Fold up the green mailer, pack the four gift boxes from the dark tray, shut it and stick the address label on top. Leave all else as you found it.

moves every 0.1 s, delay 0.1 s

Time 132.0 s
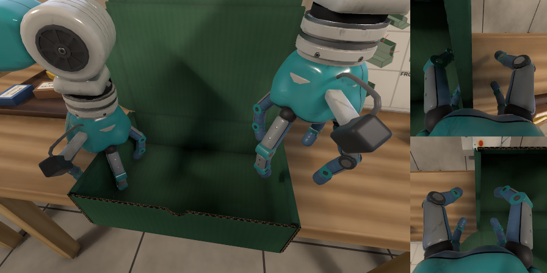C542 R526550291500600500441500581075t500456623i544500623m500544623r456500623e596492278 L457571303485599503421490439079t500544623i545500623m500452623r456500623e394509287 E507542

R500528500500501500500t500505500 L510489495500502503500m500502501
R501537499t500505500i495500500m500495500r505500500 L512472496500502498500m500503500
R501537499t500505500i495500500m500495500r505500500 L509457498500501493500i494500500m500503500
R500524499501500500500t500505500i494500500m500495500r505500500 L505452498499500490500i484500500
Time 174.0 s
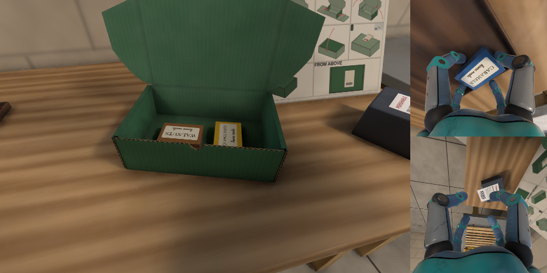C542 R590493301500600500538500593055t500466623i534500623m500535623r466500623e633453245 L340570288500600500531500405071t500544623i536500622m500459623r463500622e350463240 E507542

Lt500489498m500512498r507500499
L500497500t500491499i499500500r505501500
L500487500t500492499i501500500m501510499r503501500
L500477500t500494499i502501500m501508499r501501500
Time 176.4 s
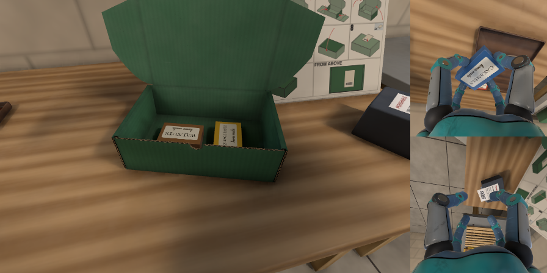C542 R590493301500600500538500593055t500466623i534500623m500535623r466500623e633453245 L391533300500600500463500407070t500542623i530500622m500459623r471500621e353452242 E507542

L561497515500523499500i495501499m501517497r506501499
L560499514500523500500i495501499m501517497r506502499
L560499514500523500500i495502498r506502498
L560501515500523500500i495502498m501517496r506502498
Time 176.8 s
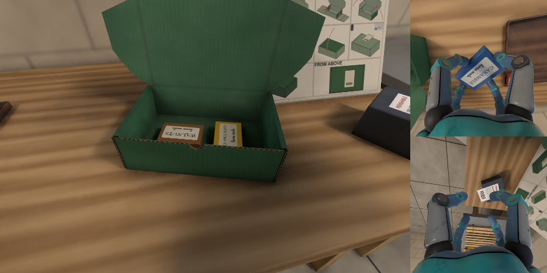C542 R590493301500600500538500593055t500466623i534500623m500535623r466500623e633453245 L417532307500600500433500426070t500542623i530500622m500459623r471500622e357471261 E507542

L560502515500523499500i495502498m501517496r506502498
L560505514500523499500i495502499m501517496r506502498
L559507514500523500500i495502499m501517497r506502498
L560509514500523500500i495502499m501517497r506502498
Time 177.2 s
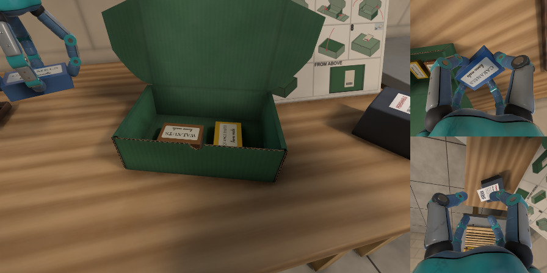C542 R590493301500600500538500593055t500466623i534500623m500535623r466500623e633453245 L444534313501600500411501454070t500542623i530500621m500459623r471500622e374483282 E507542

L559510514500523500500i495502499m501517497r505502499
L558513514500523500500i495502499m501517497r505502499
L557514514501523499500i495502499m501517497r506502499
L557515514501523499500i495502499m501517497r506502498
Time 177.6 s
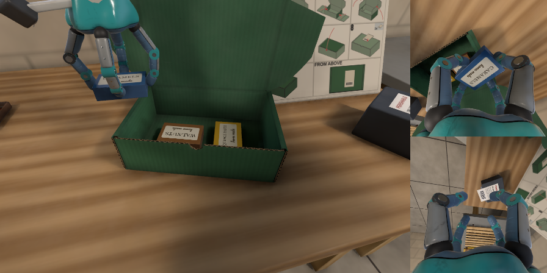C542 R590493301500600500538500593055t500466623i534500623m500535623r466500623e633453245 L469540320500600499401500488070t500542623i530500621m500459623r470500622e397490296 E507542

L553514512500521500500i495503499m501517497r506503498
L533509507500513500500i495503499m501517497r506503498
L511502502i495503499m501517497r506503499
L499498499501500499500i495503499m501517497r505503499
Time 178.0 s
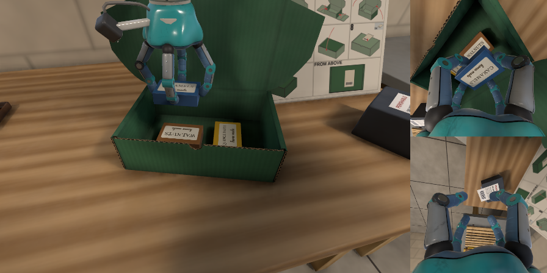C542 R590493301500600500538500593055t500466623i534500623m500535623r466500623e633453244 L487545324500600499401500513070t500542623i531500622m500459623r471500622e418492301 E507542

L498498499i495503499m501517497r505503499
L499501499i495503499m501517497r506503498
L499514499i495503499m501517497r506503498
L499529498501500500500i495503499m501517497r506503498e501511497
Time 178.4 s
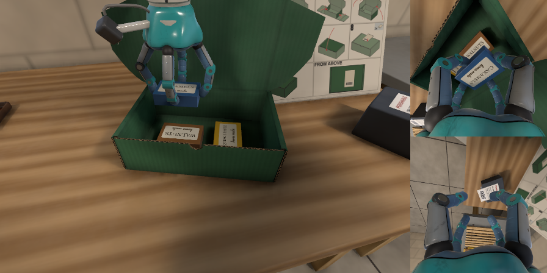C542 R590493301500600500538500593055t500466623i534500623m500535623r466500623e633453245 L487546324501600500401501513070t500542623i530500622m500459623r471500622e418492301 E507542

L499536498i494503498m501517496r505503498
L499534499i494503498m501516496r505503498
L499525499i494503499m501516497r505503499
L500514499i495503499m501516497r506503499
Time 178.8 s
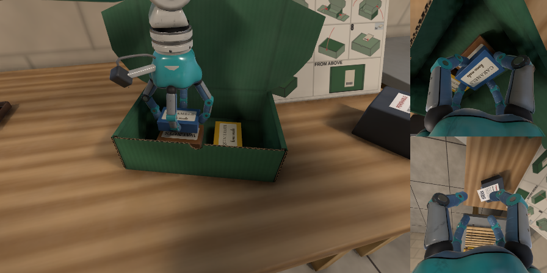C542 R590493301500600500538500593055t500466623i534500623m500535623r466500623e633453245 L487562324500600500401500513070t500542623i530500621m500459623r470500621e419498299 E507542

L500505499i495503499m501516497r506503499
L500501500i495503498m501516497r506503498
Li495503498m501516497r506503498
Li495503498m501516497r505503498
Lt500491499i496503499m501512498r504503499
Lt500497500i499501500m500504500r501501500
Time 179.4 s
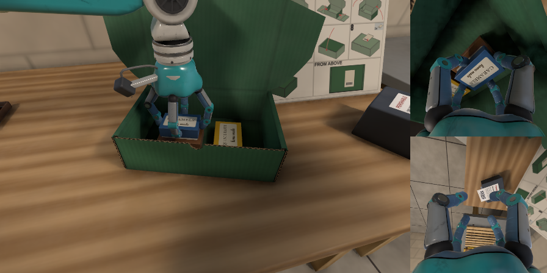C542 R590493301500600500538500593055t500466623i534500623m500535623r466500623e633453245 L487564324501600500401501513070t500543623i531500621m500459623r471500621e419500298 E507542

L500499499t500501500i501500500m500499500r499500500
L500491499t500502500i502500500m500498500r498500500
L500480499t500503500i503500500m500497500r497500500
L500463500t500504500i504500500m500496500r496500500
L497452498t500511500i518500502m500489500r481500502
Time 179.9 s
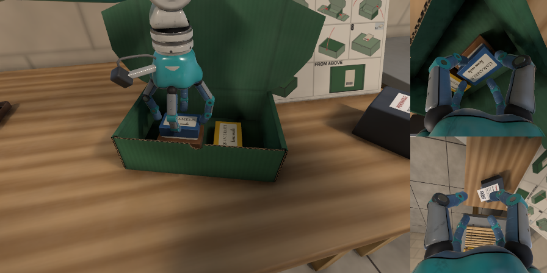C542 R590493301500600500538500593055t500466623i534500623m500535623r466500623e633453244 L487558324501600500401501513075t500546623i533500621m500457623r468500621e419499299 E507542

L483454494500496500500t500512500i522500502m500487500r477500502
L467462491499491500500t500507500m500490500
L453474488499487500500
L445484485500485501500
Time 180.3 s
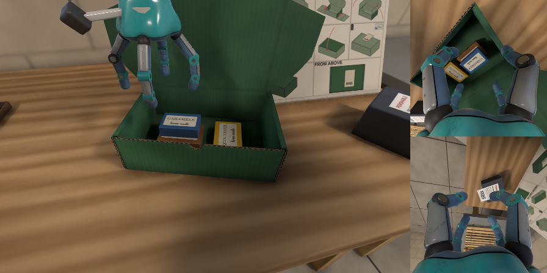C542 R590493301500600500538500593055t500466623i534500623m500535623r466500623e633453245 L477540321501600500400501504098t500556623i553500624m500445623r447500624e410490300 E507542

L441489485500485501500i502500500
L440489488500484500500r499500500
L440489492499484500500
L440489497499484500500
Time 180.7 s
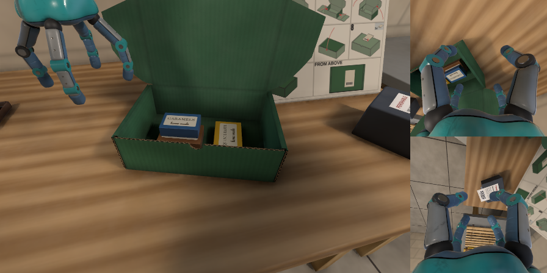C542 R590493301500600500538500593055t500466623i534500623m500535623r466500623e633453245 L451536316500600501402501480098t500556623i556500623m500444623r445500624e386487291 E507542

L441489504500484500500e459478468
L441490510500484500500
L443493518500484500500
L445497524500484501500
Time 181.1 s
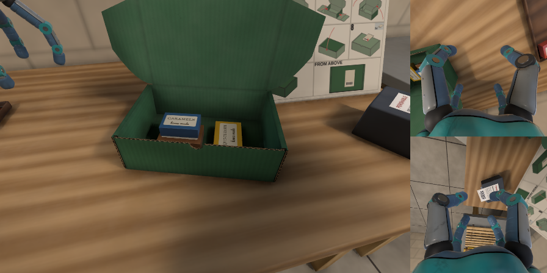C542 R590493301500600500538500593055t500466623i534500623m500535623r466500623e633453245 L426532320500600500410501456098t500556623i556500623m500444623r445500624e368478277 E507542

L447503527500484501500
L447507527500484500500
L445510523500484500500
L443510517501484500500
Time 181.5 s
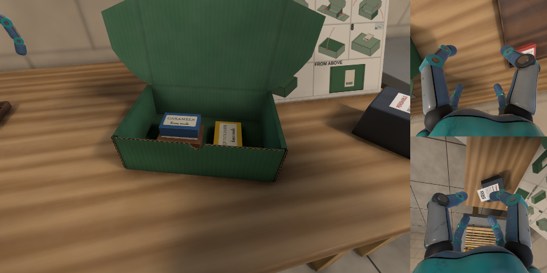C542 R590493301500600500538500593055t500466623i534500623m500535623r466500623e633453245 L402534332500600500423500436098t500556623i556500623m500444623r444500624e363476271 E507542

L442511512501484501500
L441510509501484501500
L441511508501484500500
L445510507500485500500
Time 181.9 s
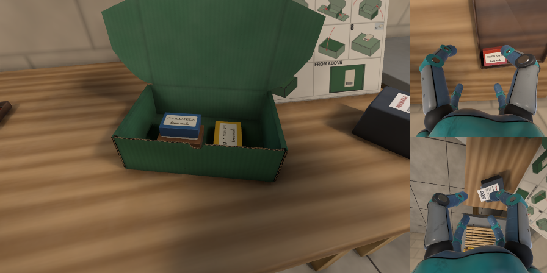C542 R590493301500600500538500593055t500466623i534500623m500535623r466500623e633453245 L377540338500600500441500419098t500556623i556500623m500444623r444500624e361476267 E507542

L466506504500491501500
L489501501
hold
hold
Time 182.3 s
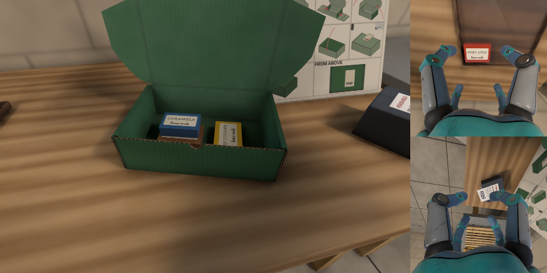C542 R590493301500600500538500593055t500466623i534500623m500535623r466500623e633453245 L364542340500600500451500413098t500556623i556500623m500444623r444500624e361478267 E507542

L500516501t500498500i498500500m500503500r502500500
L500533503500499500500t500496500i495500500m500505500r505500500
L500540504t500498500i498500500m500502500r502500500e509519509
L500537504t500497500i496500500m500504500r504500500
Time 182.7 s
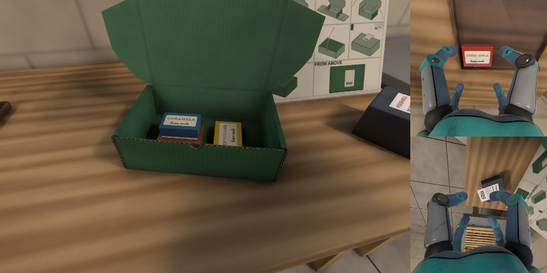C542 R590493301500600500538500593055t500466623i534500623m500535623r466500623e633453245 L365552341500600500451500413093t500553623i553500623m500447623r447500624e362482269 E507542

L500532502t500501500i501500500m500499500r499500500
L500527500
L500518500t500501500
L500511500
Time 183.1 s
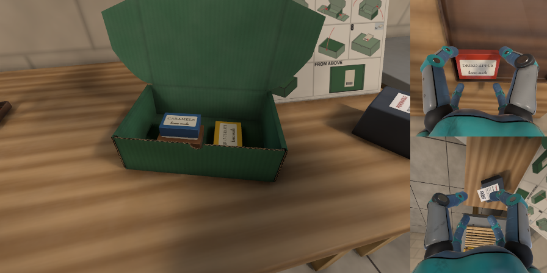C542 R590493301500600500538500593055t500466623i534500623m500535623r466500623e633453245 L365566342500600500451500413093t500554623i553500623m500447623r447500624e366489272 E507542

L500507499
L500506499
hold
L500500500
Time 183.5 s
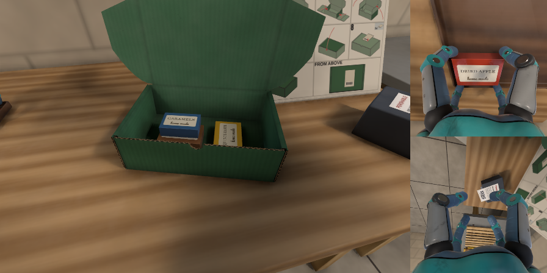C542 R590493301500600500538500593055t500466623i534500623m500535623r466500623e633453245 L365569342500600500451500413094t500554623i553500623m500446623r447500624e368492273 E507542

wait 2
Lt500494500i496500500m500504500r504500500
hold
Li496500500m500504500
Li496500500m500505500r504500500
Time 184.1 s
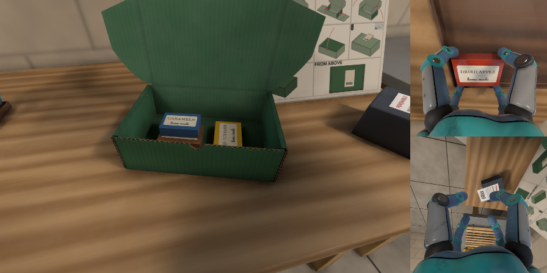C542 R590493301500600500538500593055t500466623i534500623m500535623r466500623e633453245 L365569342500600500451500413087t500550623i551500623m500449623r449500624e368492273 E507542

Lt500504500i496500500m500505500r499500500
Li496500500
Lt500499500i496500500m500504500r504500500
Lt500493499i490500499m500510499r511500499
Lt500489499i485500498m500515498r516500498
Lr513500499
L500490499i486500499
L500474499m500513499
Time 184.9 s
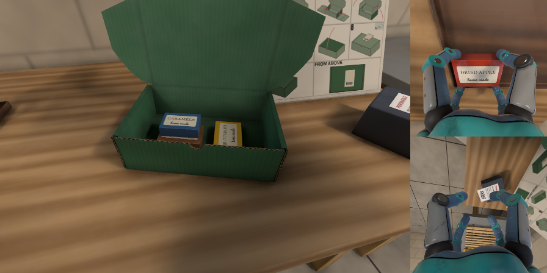C542 R590493301500600500538500593055t500466623i534500623m500535623r466500623e633453245 L365569342500600500451500413080t500548623i547500623m500454623r454500623e368492273 E507542

L506461498500502500500
L518456495500507499500
L532463492500512499500
L547476489500518500500e494484495
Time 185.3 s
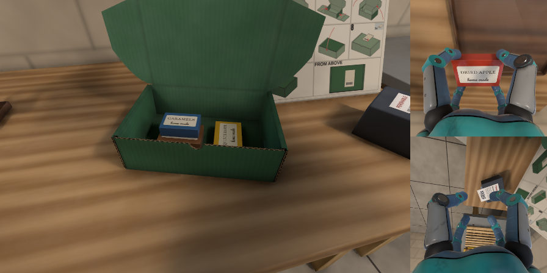C542 R590493301500600500538500593055t500466623i534500623m500535623r466500623e633453245 L368555341500600500447500415080t500548623i547500623m500454623r454500623e364485270 E507542

L556485486499521500500
L559487485499522500500
L559487484500523500500
L558486483500523500500
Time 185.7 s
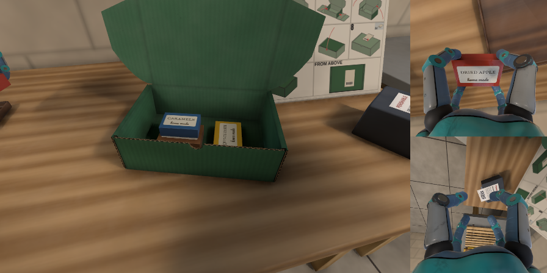C542 R590493301500600500538500593055t500466623i534500623m500535623r466500623e633453245 L391547335500600500425500434080t500548623i547500623m500454623r454500623e362480269 E507542

L558485482499522499500
L558485481499522499500
L557485481500522500500
L557484481500522500500
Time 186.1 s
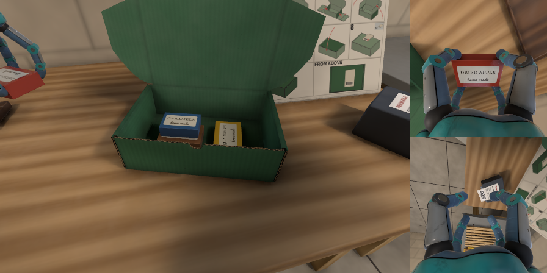C542 R590493301500600500538500593055t500466623i534500623m500535623r466500623e633453245 L416541327500600500407500464080t500548623i547500623m500454623r454500623e366481275 E507542

L557485481499522500500
L558487482499523500500
L559490483500523499500e535504528
L559493483500522499500
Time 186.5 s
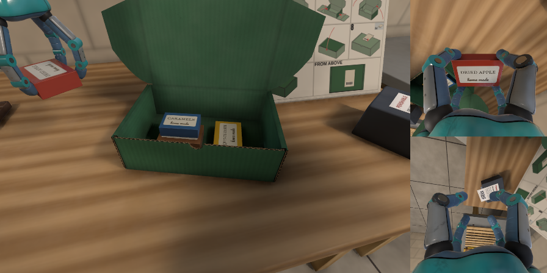C542 R590493301500600500538500593055t500466623i534500623m500535623r466500623e633453245 L441535319500600500400500497080t500548623i547500623m500454623r454500623e377484285 E507542

L560497485500522500500
L560502489500523500500
L561506494500523499500
L560509499500523499500
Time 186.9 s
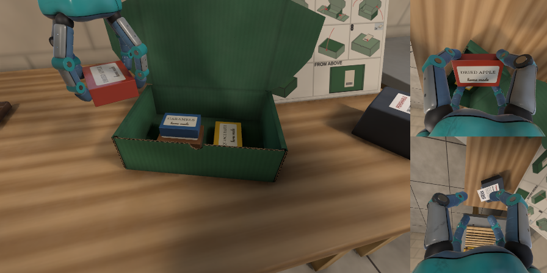C542 R590493301500600500538500593055t500466623i534500623m500535623r466500623e633453245 L468535312500600500405500532080t500548623i547500623m500454623r454500623e397487297 E507542

L559512504500523500500
L558513509500522500500
L558514514500522499500t500493500i486499499m501513499r511499499
L557514516500522499500i486499499m501513499r511499499
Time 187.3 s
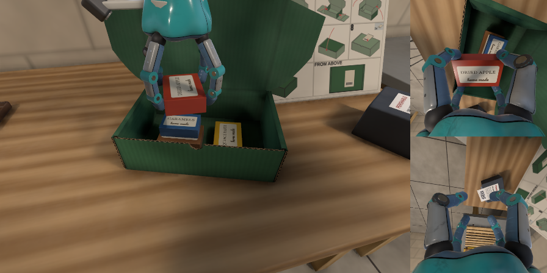C542 R590493301500600500538500593055t500466623i534500623m500535623r466500623e633453245 L494540314500600499421500562080t500548623i547500623m500454623r454500623e422489302 E507542

L543511512501517500500i486499499m501513499r511499499
L520504505501508499500i486499499m502513499r511499499
L504499501501502499500i486499499m502513499r511499499
Li486499499m502513499r511499499
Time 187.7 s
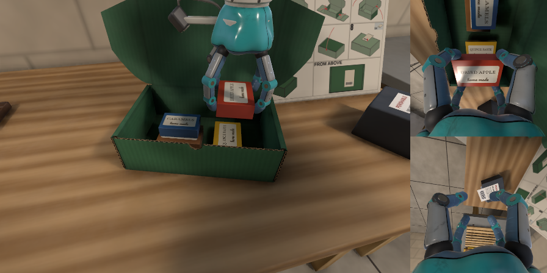C542 R590493301500600500538500593055t500466623i534500623m500535623r466500623e633453245 L512545319500600499439500579080t500548623i547500623m500454623r454500623e441489301 E507542

Li486499499m502513499r511499499
L498507499i486499499m502513499r511499499
L495522500i486499499m502513499r511499499
L495533500i486499499m502513499r511499499
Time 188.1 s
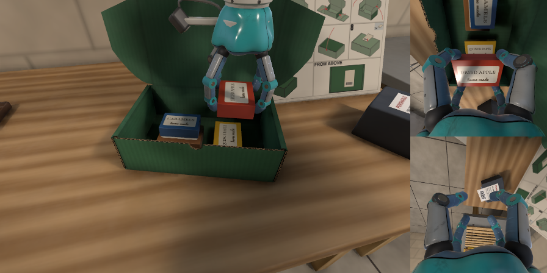C542 R590493301500600500538500593055t500466623i534500623m500535623r466500623e633453245 L512546319500600500439500579080t500548623i547500623m500454623r454500623e441490301 E507542

L497535499i486499499m502513499r511499499
L499529499i486499499m502513499r511499499
L500519499i486499499m502513499r511499499
L500510499i486499499m502513499r511499499
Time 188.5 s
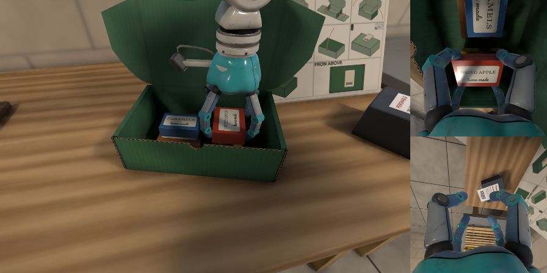C542 R590493301500600500538500593055t500466623i534500623m500535623r466500623e633453245 L510561319500600500439500579080t500548623i547500623m500454623r454500623e441497299 E507542

Li486499499m502513499r511499499
L500499499i486499499m502513499r511499499
Li486499499m502513499r511499499
Li486499499m502513499r511499499
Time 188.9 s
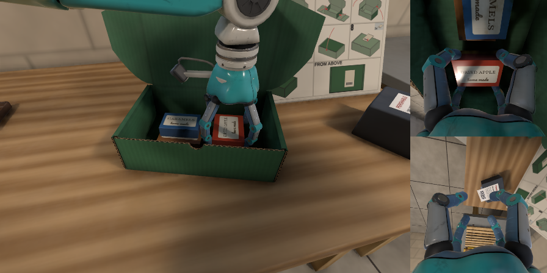C542 R590493301500600500538500593055t500466623i534500623m500535623r466500623e633453245 L510564319501600500439500579080t500548623i547500623m500454623r454500623e441499298 E507542

L500499500t500496500i493499500m501507500r506499500
L500500500t500499500i499500500m500501500r500500501
Lt500502500i501500500m500499500r498500500
Lt500503500i502500500m500497500r497500500
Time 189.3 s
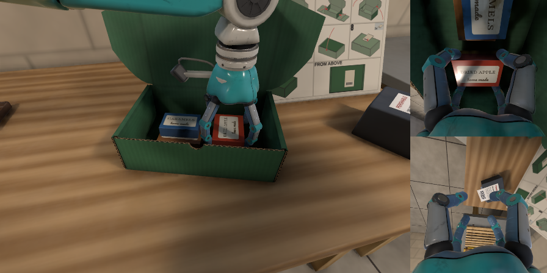C542 R590493301500600500538500593055t500466623i534500623m500535623r466500623e633453245 L510564319501600500439500579081t500548623i548500623m500453623r453500623e441499298 E507542

L500496499t500504500i503500500m500496500r497500500
L500490499t500506500i506500500m500493500r494500500
L500479499t500504500
L500467499t500502500i503500500m500497500e496482507
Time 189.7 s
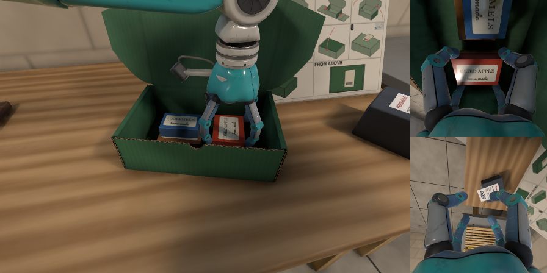C542 R590493301500600500538500593055t500466623i534500623m500535623r466500623e633453245 L510562319501600500439500579090t500553623i552500623m500449623r449500624e441498298 E507542

L500458499
L500454499
L500463499
L500482499
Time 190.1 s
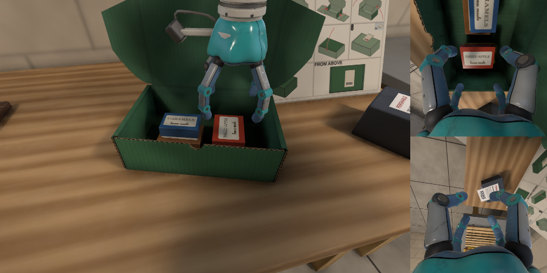C542 R590493301500600500538500593055t500466623i534500623m500535623r466500623e633453245 L510546319501600500439500579095t500555623i554500623m500446623r446500623e439490301 E507542

hold
hold
hold
L500498499 E500492
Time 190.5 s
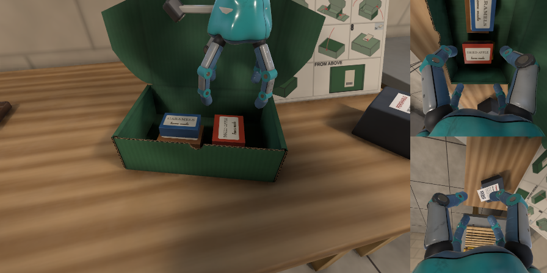C542 R590493301500600500538500593055t500466623i534500623m500535623r466500623e633453245 L510542319500600500439500579095t500555623i554500623m500446623r446500623e439487302 E507542

E501471
E501447
E501435
E501444
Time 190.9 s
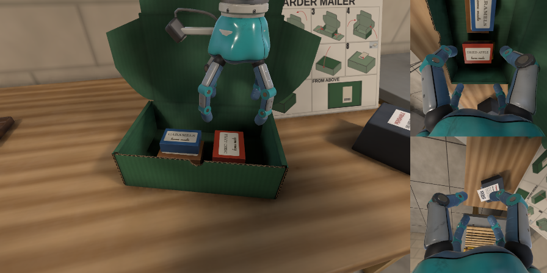C537 R590496300500600500538500593055t500466623i534500623m500535623r466500623e633456244 L511544318500600500439500579095t500555623i554500623m500446623r446500623e440490301 E507536

hold
hold
hold
hold
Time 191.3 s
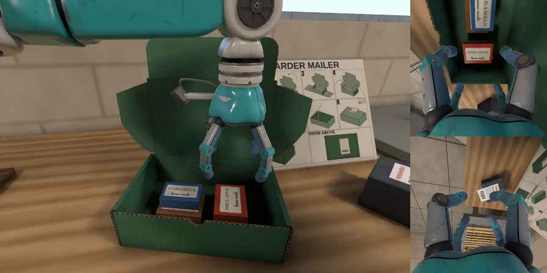C526 R591500299500600500538500592055t500466623i534500623m500535623r466500623e633461243 L511549318500600500439500579095t500555623i554500623m500446623r446500623e440495301 E507525

hold
hold
hold
L475489498498488495500t500489500i492500500m500508500r507500500
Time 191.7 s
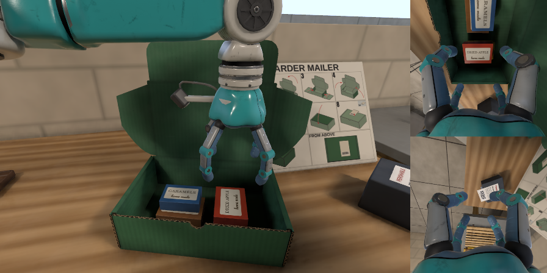C526 R591501299500600500538500592055t500466623i534500623m500535623r466500623e633461243 L511549318500600500439500579095t500555623i554500623m500446623r446500623e440495301 E507525

L450479496496476490500t500486500i488500500m500512500r511500500
L439475496495471489500i488500500m500512500r511500500
R496498502501498501500 L440474496494471489500i488500500m500512500r511500500
R486498517502491507500 L442473499492471489500i489500500m500510500r511500500
